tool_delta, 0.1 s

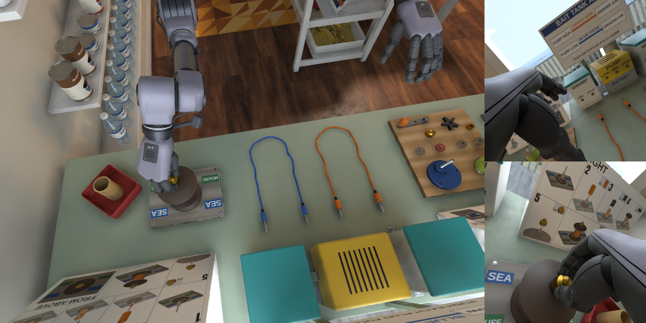R -197 591 227, 1 100 0, -26 1 -97, 15, tips 14 33 124, 22 62 124, 5 64 125, -12 43 56, -28 40 50. L 359 473 463, -2 92 -39, -19 38 90, 96, tips 15 12 123, 26 -105 124, 5 -106 125, -16 -106 122, -40 -102 103. Base. Camera 740, -4 91 42, 100 4 0

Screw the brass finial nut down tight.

R498503499499498525485t509548469i498478490m500474485r500500500l500500500 L500500500500500500500 B500500500
